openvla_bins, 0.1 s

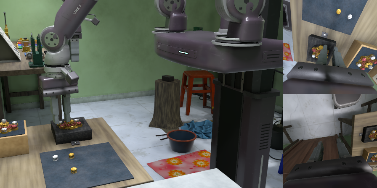R -254 -138 1182, -1 96 27, 40 25 -88, 45. L -226 67 891, 1 96 28, -89 13 -45, 21. Base. Camera 1180, 0 -96 -27

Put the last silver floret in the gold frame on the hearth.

128 128 128 128 128 128 121 129 136 112 128 128 128 57 128 128 128
